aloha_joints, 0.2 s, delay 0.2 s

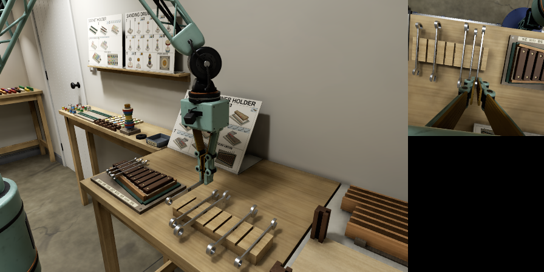R joints 42 31 112 -2 36 -41, 539 -470 93, -1 -3 -100, -1 100 -3, 5. Torso joints 86. Base. Camera 12 -930 481, 70 62 -34, 66 -75 -1
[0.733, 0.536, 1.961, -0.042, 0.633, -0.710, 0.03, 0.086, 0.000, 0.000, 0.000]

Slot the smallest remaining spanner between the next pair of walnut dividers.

[0.614, 0.479, 2.083, -0.038, 0.598, -0.593, 0.00, 0.086, 0.000, 0.000, 0.000]
